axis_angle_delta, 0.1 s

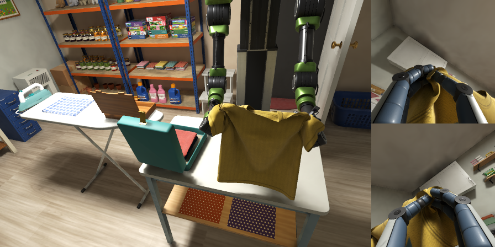R 732 -169 411, 71 0 71, 33 -89 -32, 0, tips 0 -10 144, 12 3 145, -12 3 145. L 774 108 408, 71 -10 70, -46 -82 35, 0, tips 0 4 144, 12 -8 146, -12 -8 146. Base. Camera 1398 -106 846, -78 -23 -58, -20 97 -12

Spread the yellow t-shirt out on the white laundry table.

right position: 0.0 0.0 0.0; rotation: 0.09 -0.99 -0.11 0.1; thumb: 0.0 2.9 -1.7; index: 0.0 -2.0 -1.2; middle: 0.0 -2.1 -1.2
left position: 0.0 0.0 0.0; thumb: 0.0 -2.7 -1.9; index: 0.0 2.2 -1.2; middle: 0.0 2.2 -1.2
